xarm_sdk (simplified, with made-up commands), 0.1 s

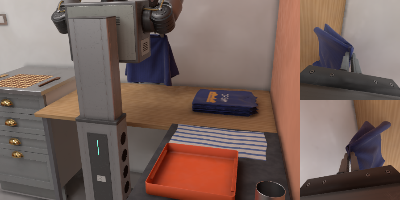R 546 -121 398, 67 0 -74, -74 1 -67, 7. L 545 94 398, 67 0 -74, 74 0 67, 7. Base. Camera -1279 -640 628, 89 30 -33, 31 -95 -4
right.set_servo_cartesian([546.3, -121.2, 398.3, -138.0, 0.2, -90.2])
right.set_gripper_position(50)
left.set_servo_cartesian([545.5, 94.3, 398.5, 137.9, -0.2, 90.0])
left.set_gripper_position(56)
base.move(0.0, 0.0, 0.0)

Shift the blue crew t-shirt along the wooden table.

right.set_servo_cartesian([554.2, -121.0, 399.6, -136.7, 0.1, -90.2])
right.set_gripper_position(57)
left.set_servo_cartesian([553.4, 95.0, 399.7, 136.6, -0.1, 90.0])
left.set_gripper_position(59)
base.move(0.1, 0.0, 0.0)
